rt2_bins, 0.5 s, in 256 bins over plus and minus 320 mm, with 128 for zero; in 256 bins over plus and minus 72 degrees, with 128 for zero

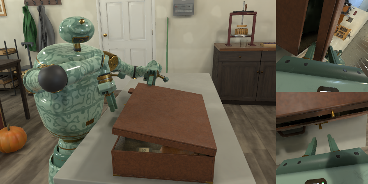R 403 -74 151, 29 -1 -96, 44 -89 14, 36. L 420 207 171, 36 -88 -30, 27 -21 94, 41. Base. Camera 1054 -826 546, -54 78 -31, 83 56 -4

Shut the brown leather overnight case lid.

0 128 128 128 128 128 128 171 125 127 118 135 121 128 162 128 128 128
